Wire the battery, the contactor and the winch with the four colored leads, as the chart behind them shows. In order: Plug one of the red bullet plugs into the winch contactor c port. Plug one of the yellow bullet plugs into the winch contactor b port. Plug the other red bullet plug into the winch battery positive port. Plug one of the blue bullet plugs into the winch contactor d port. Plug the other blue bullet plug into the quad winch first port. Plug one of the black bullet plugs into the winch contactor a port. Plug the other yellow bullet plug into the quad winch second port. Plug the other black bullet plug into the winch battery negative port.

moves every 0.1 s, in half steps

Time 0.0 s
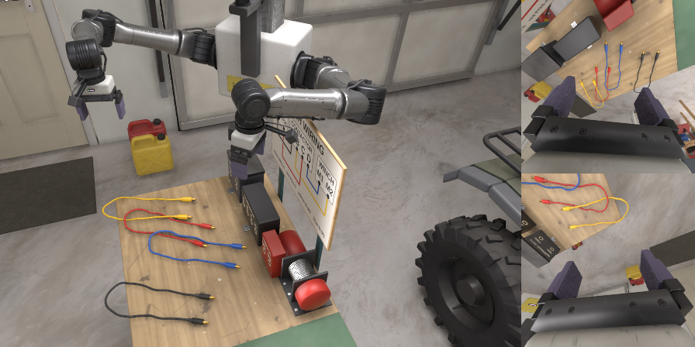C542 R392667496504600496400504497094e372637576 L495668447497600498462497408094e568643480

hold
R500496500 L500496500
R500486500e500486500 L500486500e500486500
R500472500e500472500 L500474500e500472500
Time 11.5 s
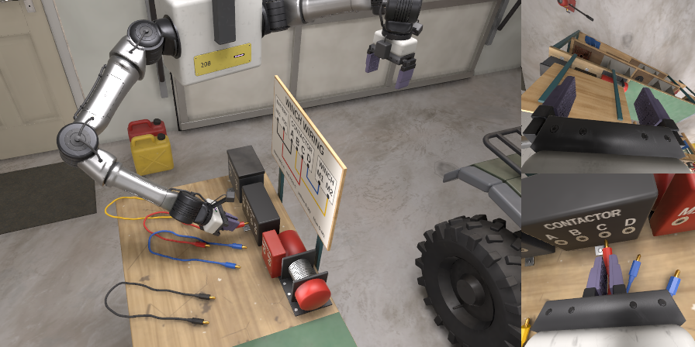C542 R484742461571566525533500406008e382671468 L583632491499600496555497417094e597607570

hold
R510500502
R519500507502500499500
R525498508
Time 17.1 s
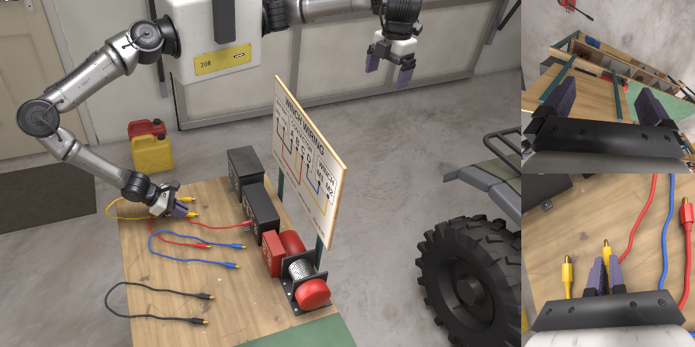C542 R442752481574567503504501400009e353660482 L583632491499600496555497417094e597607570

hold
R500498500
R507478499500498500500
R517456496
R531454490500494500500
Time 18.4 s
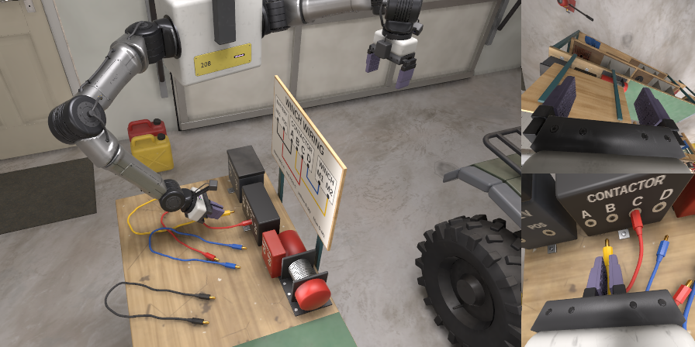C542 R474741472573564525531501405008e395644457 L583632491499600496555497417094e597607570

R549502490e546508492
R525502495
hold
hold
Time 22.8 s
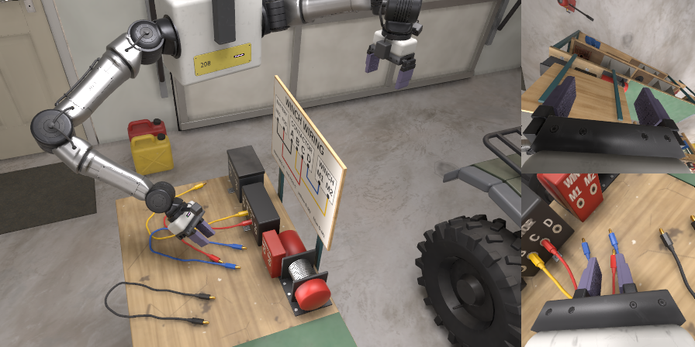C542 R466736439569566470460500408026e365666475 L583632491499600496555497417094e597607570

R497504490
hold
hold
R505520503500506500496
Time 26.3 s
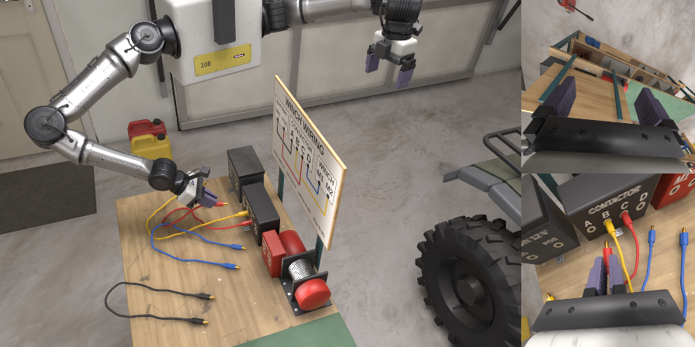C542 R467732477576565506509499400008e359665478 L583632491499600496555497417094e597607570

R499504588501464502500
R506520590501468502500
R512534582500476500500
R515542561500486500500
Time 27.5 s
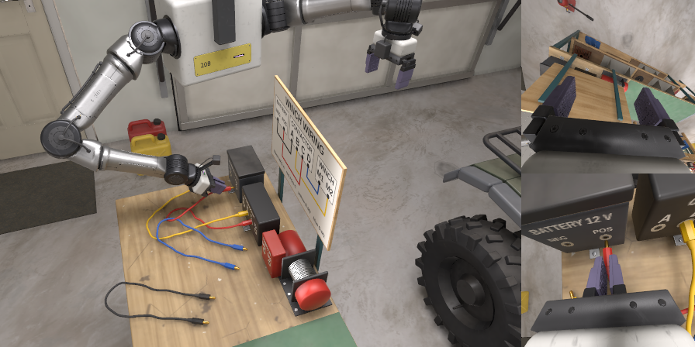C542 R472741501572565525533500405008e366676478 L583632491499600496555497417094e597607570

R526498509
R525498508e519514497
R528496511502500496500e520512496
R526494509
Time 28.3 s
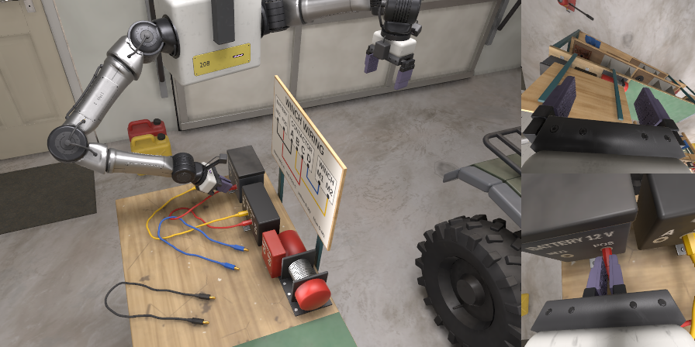C542 R477741502572565524532500405008e370679478 L582632491499600496555497417094e597607570

R494500500
R492500499500500500500
R493500498
hold
hold
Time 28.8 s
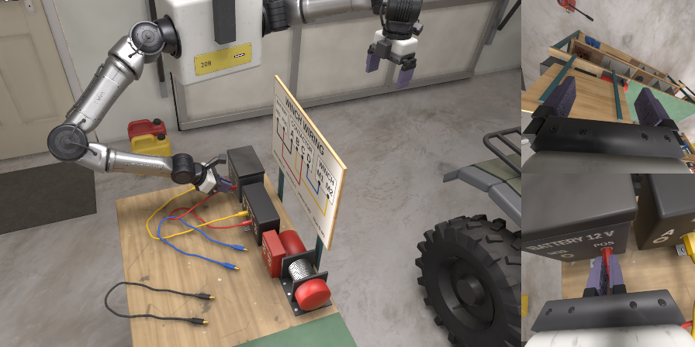C542 R477741502572564525532500405008e369678478 L583632491499600496555497417094e597607571

R493500498500500503518
hold
hold
hold
hold
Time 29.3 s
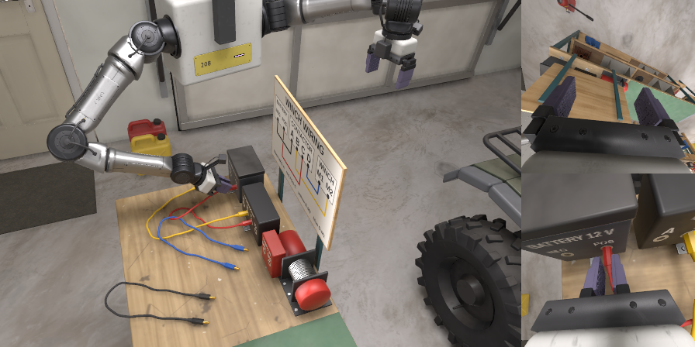C542 R476741502572565524532500405019e369678478 L583632491499600496555497417094e597607570

hold
hold
hold
R495488494
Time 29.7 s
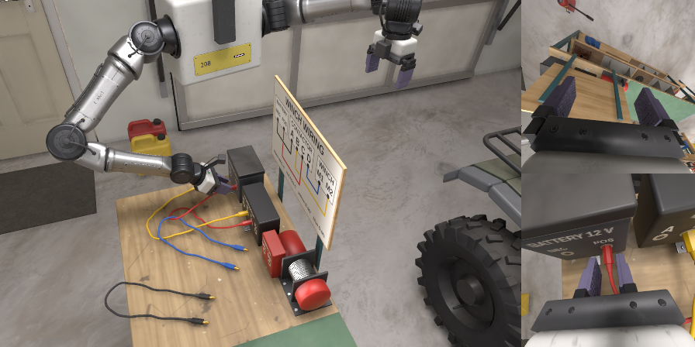C542 R476741502572565524532500405026e369678478 L583632491499600496555497417094e597607570

R487466485
R487458461499502498500
R496468427499506498500
R509482406500512500500e510462475
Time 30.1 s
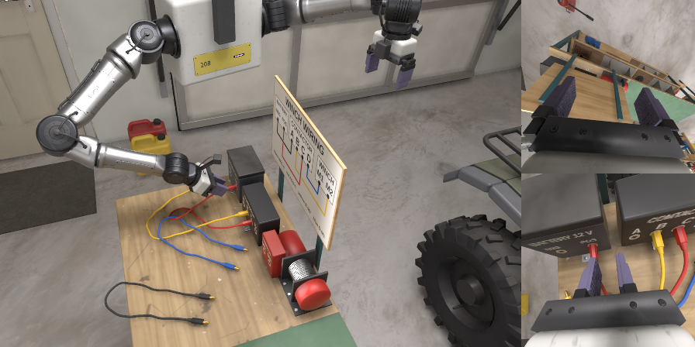C542 R474734490573565522529500404026e366670476 L583632491499600496555497417094e597607570

R517492394502520499500e516476479
R518500392502528499500e515492487
R518500392499532498500e513500491
R517502394499530498500
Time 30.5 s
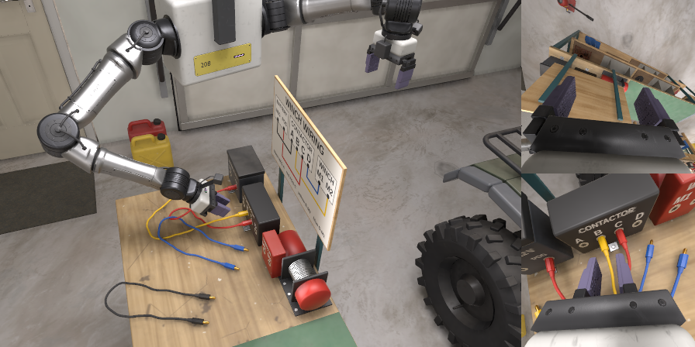C542 R478733467576564507509500400026e369667472 L583632491499600496555497417094e597607570

R517506396500528500500
R514508409500522500500
R510514428499516498500
R507514452499510498500
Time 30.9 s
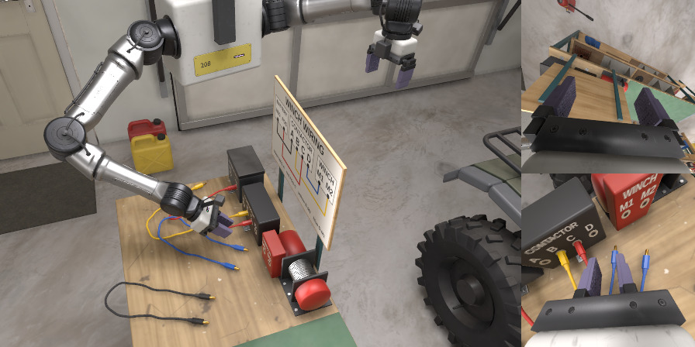C542 R481736449577564496494500400026e374669470 L583632491499600496555497417094e597607570

R502508480
hold
hold
R505518503500510500500
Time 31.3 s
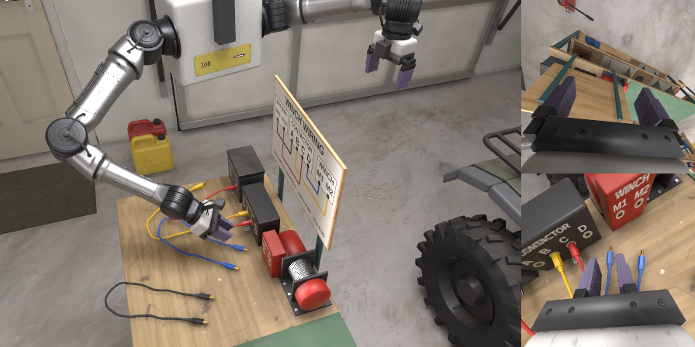C542 R481736448577564495493500400026e375669470 L583632491499600496555497417094e597607570

R515534505500520500500
R518548508500524500500
R512554505498524501500
R507552502498518501500
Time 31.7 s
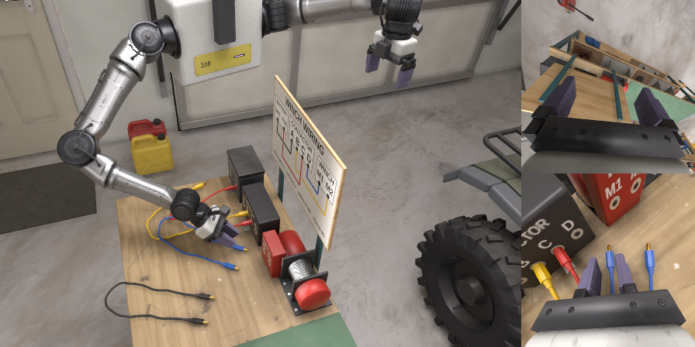C542 R484747449574564481476500403026e377683476 L583632491499600496555497417094e597607570

R503544500
R500528497
hold
R500502500
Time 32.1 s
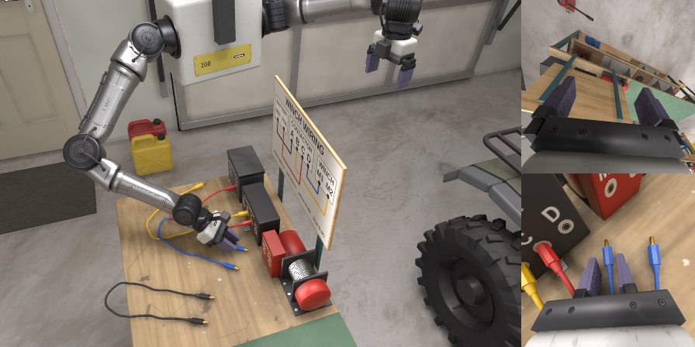C542 R484752449574564480474500403026e379688479 L583632491499600496555497417094e597607570

hold
R501500502500500500474
hold
hold
hold
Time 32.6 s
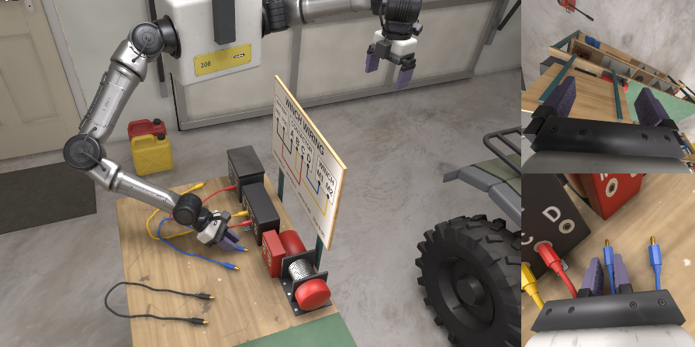C542 R485752449574564480474500403019e379688479 L583632491499600496555497417094e597607570

hold
hold
hold
R501490502500492500500
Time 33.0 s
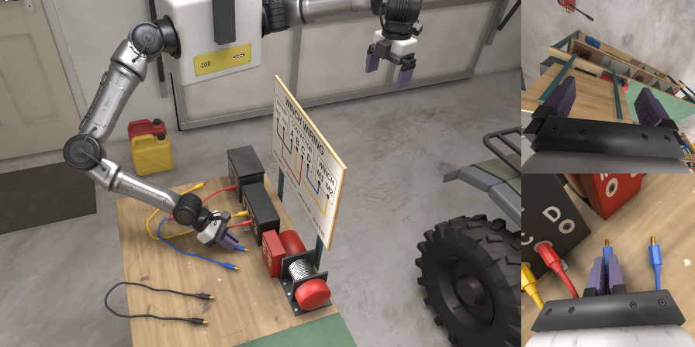C542 R485752449574564481475500403008e379688479 L583632491499600496555497417094e597607570

R501476504502482499500
R501474502502478499500
R498484501500480500500
R500490503500482500500e515452469
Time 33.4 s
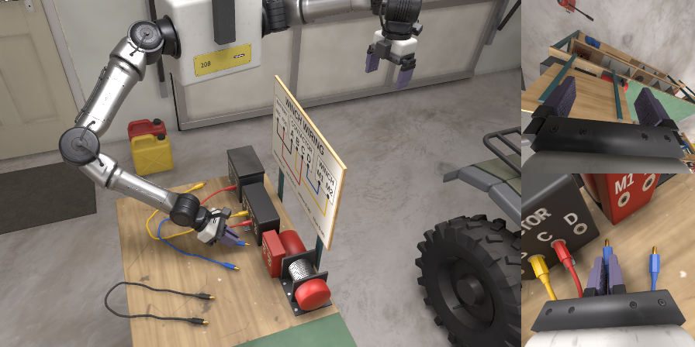C542 R485747450577564492490500401008e381676470 L583632491499600496555497417094e597607570

R501492504502484499500
R501490502500484500500e511474485
R500486500500476500500e494510508
R500484506502466499500
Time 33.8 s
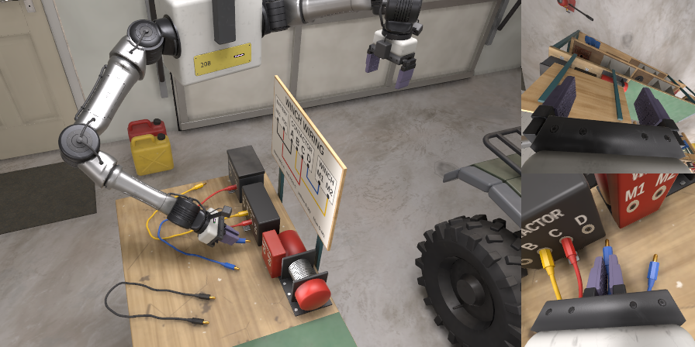C542 R485745450577564502502500400008e382672468 L583632491499600496555497417094e597607570

R499482508500464497500
R504480505499466496500
R510486502500470497500
R511496504502476499500
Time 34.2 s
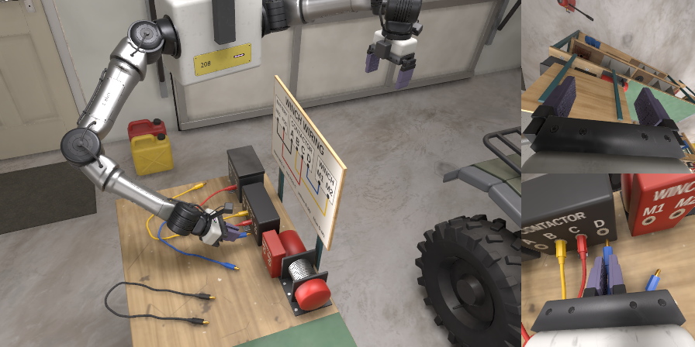C542 R486742451575562523529501404008e383677470 L583632491499600496555497417094e597607570

R508500503500488500500
hold
hold
R507500502499496498500
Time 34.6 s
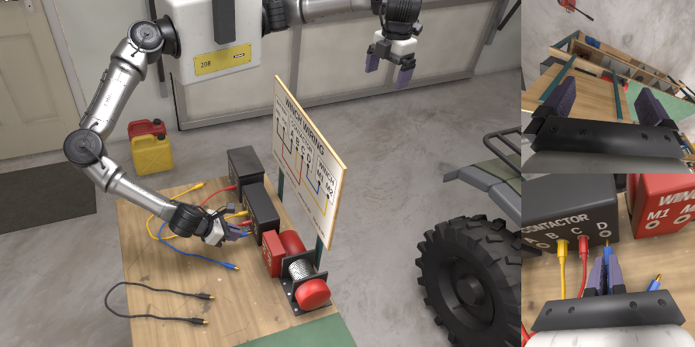C542 R487742452574562526533500406008e385678470 L583632491499600496555497417094e597607570

R518498506499492498500
R526498509
R528498508
R525498508500500497500
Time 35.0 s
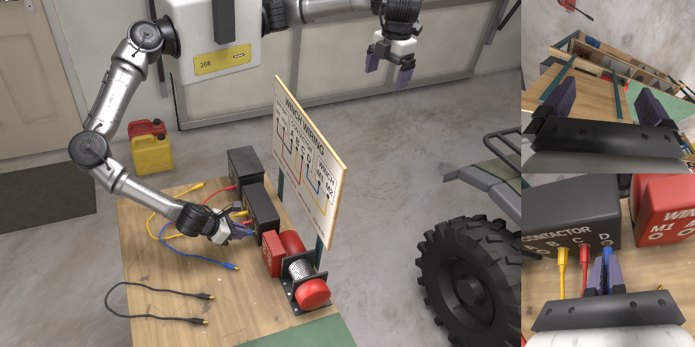C542 R491741453573562528536500407008e388679469 L582632491499600496555497417094e597607570

R528496511
R526494509502500496500
R528496511
R528500511
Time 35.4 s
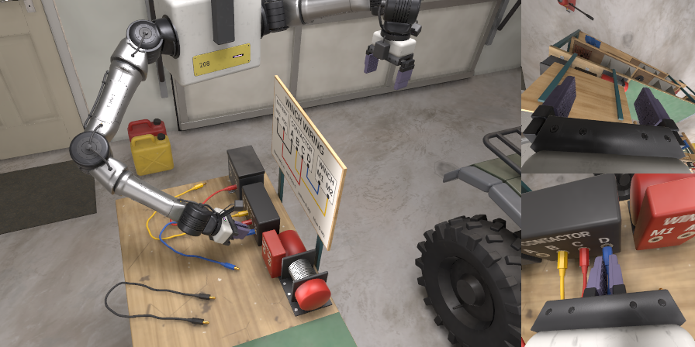C542 R492741453574562528535500406008e390679469 L582632491499600496555497416094e597607570

R523502509
R505502503
R492500499500500497500
R490500498
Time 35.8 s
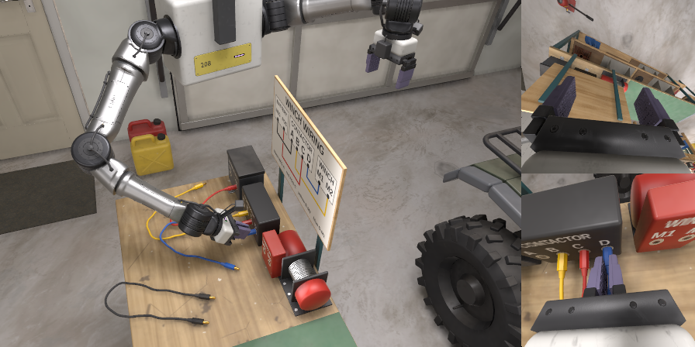C542 R493741454575560528536499407008e389680469 L583632491499600496555497417094e597607571

hold
hold
R493502498500500503518
hold
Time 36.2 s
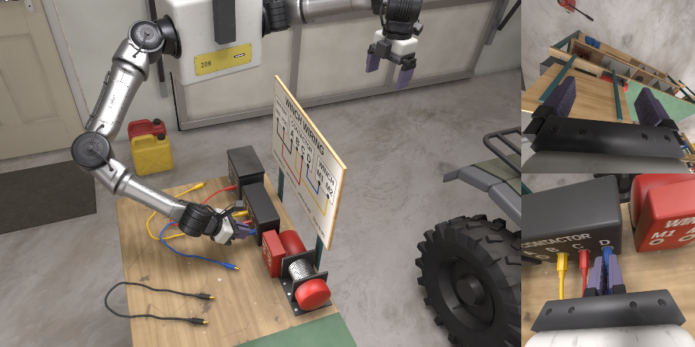C542 R493741454575561528536499407008e389680469 L583632491499600496555497417094e597607571

hold
hold
hold
hold
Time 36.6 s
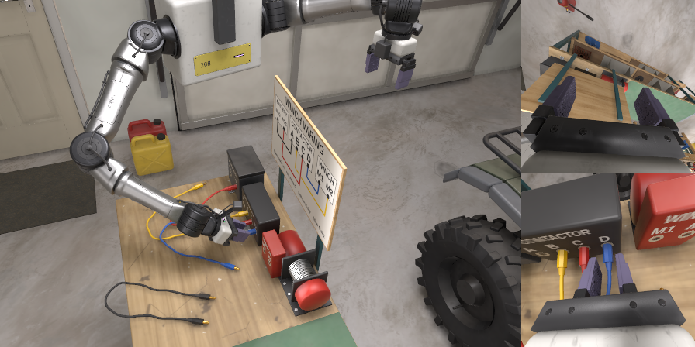C542 R492742453574561528536499407026e389680469 L583632491499600496555497417094e597607570

R493488495
R481466487500502500500
R473458478500510500500
R471468467500522500500
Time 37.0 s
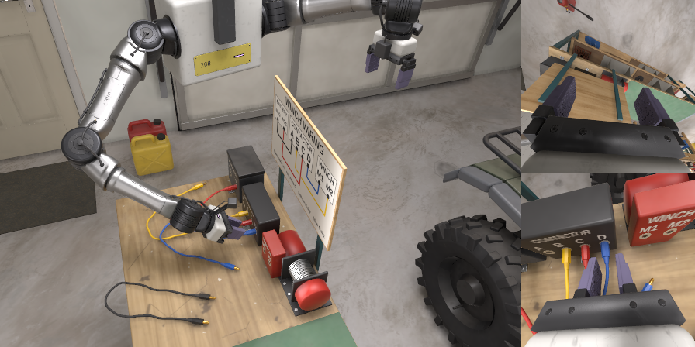C542 R488735450575561524530499405026e384676469 L583632491499600496555497417094e597607570

R476480463500530500500
R479490463500534500500
R480498464500534500500
R482500463501534502500e485470495
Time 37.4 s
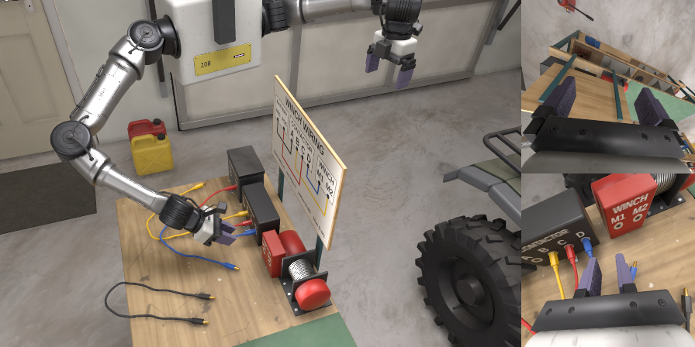C542 R483733442579561504506500400026e379671469 L583632491499600496555497417094e597607570

R482500463501534502500e494466490
R479502460498534501500e497462487
R479506463498530501500e503462485
R480512464500526500500e505472488
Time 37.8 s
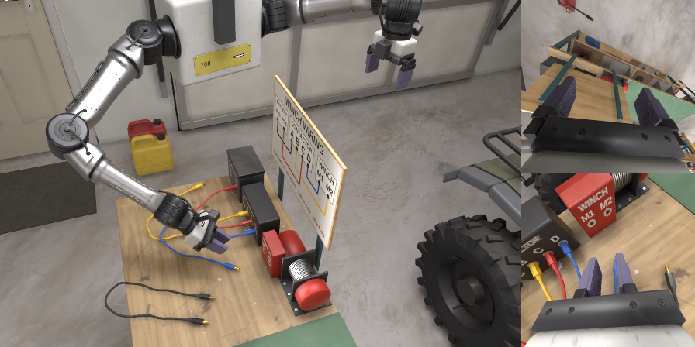C542 R479734434577562485482499402026e378664466 L583632491499600496555497417094e597607570

R483514467500522500500e502488496
R490508482500512500500e502498499
hold
hold
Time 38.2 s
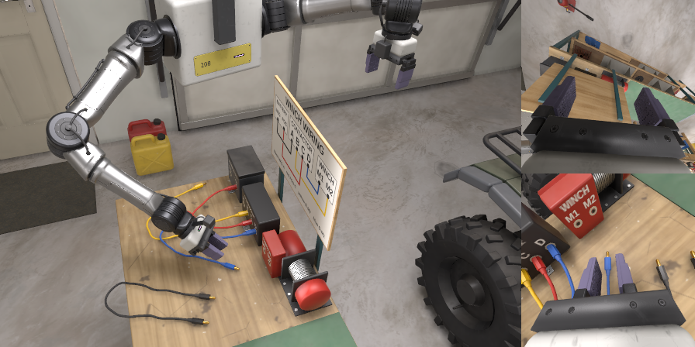C542 R477736430576562480475499403026e379662466 L583632491499600496555497417094e597607570

R505522506503506500500
R510544512503512500500
R507560515501514502500
R504558507500512500500
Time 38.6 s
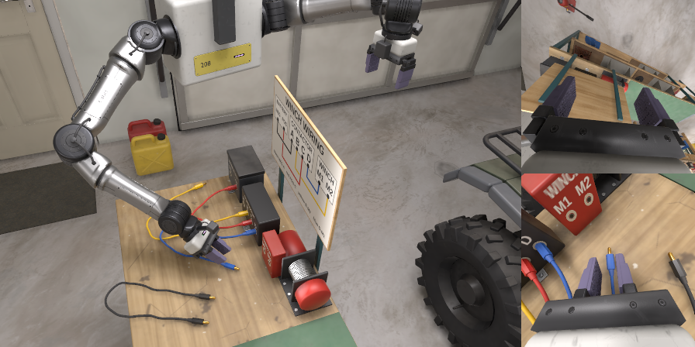C542 R478745433574563475467501406026e378674471 L583632491499600496555497417094e597607570

R501548502
R501536502
R500520500
hold
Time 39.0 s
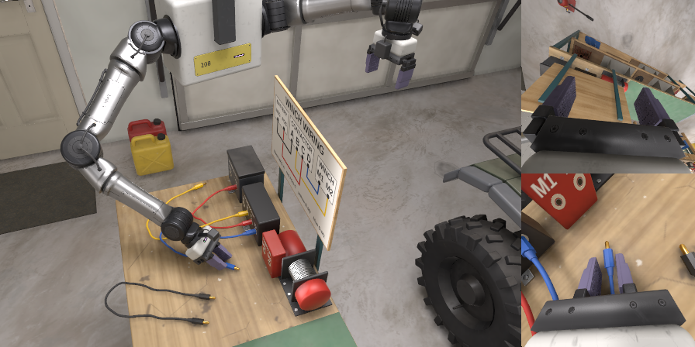C542 R479752433574562473466501406026e380681473 L583632491499600496555497417094e597607570

hold
hold
R500500500500502500474
hold
R500500500500500500500
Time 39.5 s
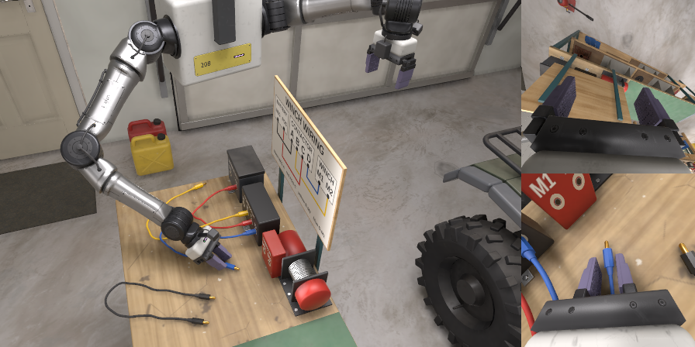C542 R479752433573562473465501406026e380682474 L583632491499600496555497417094e597607570

hold
hold
hold
hold
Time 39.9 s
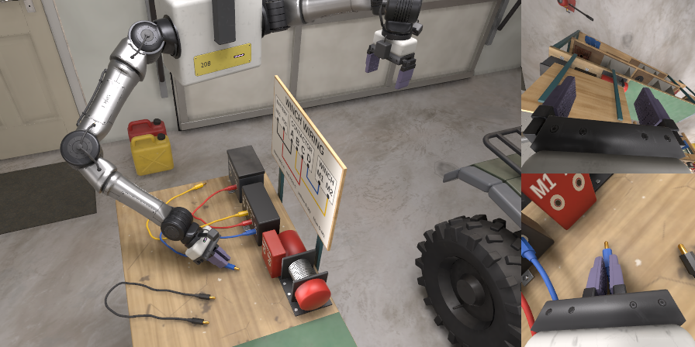C542 R479752432573562473465500406009e380681474 L583632491499600496555497417094e597607570

hold
R503490503500494500500
R505468503500486500500
R515462505502482499500
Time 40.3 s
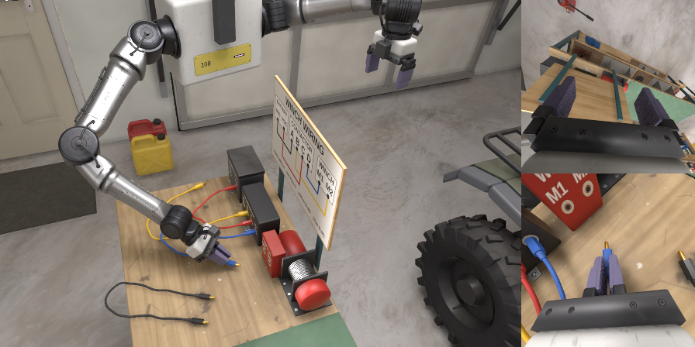C542 R479747433575562478471500404008e381676470 L583632491499600496555497417094e597607570

R516476510502482499500
R506484500500486500500
R499486496498488501500
R499486496500488503500
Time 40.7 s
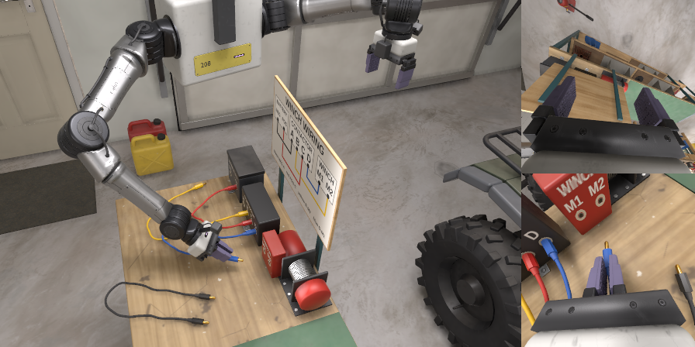C542 R481744433577562486482500402008e392657460 L583632491499600496555497417094e597607570

R504490502500484503500
R513486500500474500500
R520484499500466500500e572458483
R526488499500464500500e552482493
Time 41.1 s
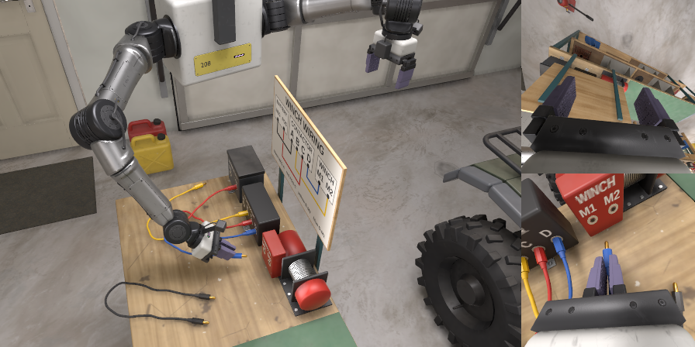C542 R483741433579562499498500400008e405645455 L583632491499600496555497417094e597607570

R524498503501464502500e544502496
R528500502501464502500e550512497
R533502501500466500500e552514500
R538504502500474500500e545516504
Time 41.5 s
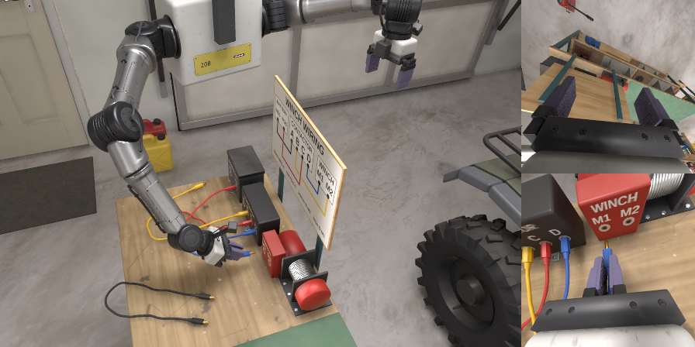C542 R490741433575562522527500404008e416647455 L583632491499600496555497417094e597607570

R535504501500484500500
R520504502500492500500
hold
R499500498
